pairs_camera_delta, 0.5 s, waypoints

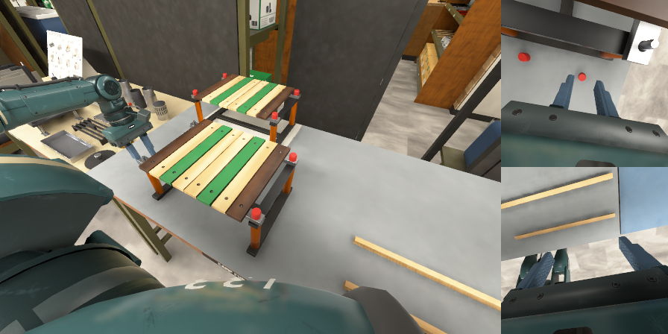R 477 186 173, 0 71 70, 87 35 -35, 110. L -318 -30 619, 21 78 59, -50 61 -62, 35. Base. Head 30 45. Camera 514, 0 -71 -70

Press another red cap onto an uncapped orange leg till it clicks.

R: position x=+0 y=+0 z=+0 | L: position x=-5 y=+13 z=+17 rotation rx=+0.2 ry=-0.2 rz=+0.0 | base forward=+0 left=+0 turn_left=+0.0
